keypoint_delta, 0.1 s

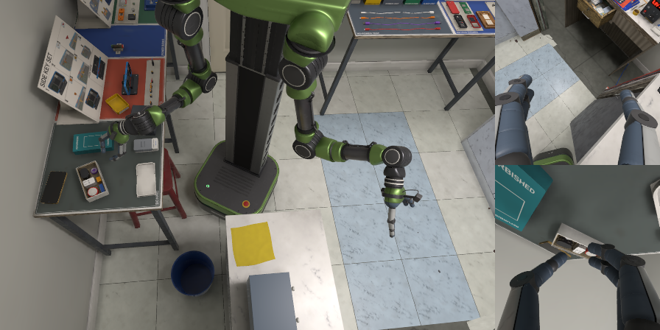R -503 1232 673, -50 76 -41, 82 27 -50, 31, tips 0 -24 145, 12 24 147, -12 24 146. L 615 1084 369, 47 77 -44, -62 -7 -78, 126, tips 0 75 145, 12 -74 147, -12 -74 147. Base. Camera 1332, 6 89 46, 100 -6 0

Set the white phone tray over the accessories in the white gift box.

R500500500503502498495499502t500500500i500500500m500500500 L500500500499500500499499500 B495469501
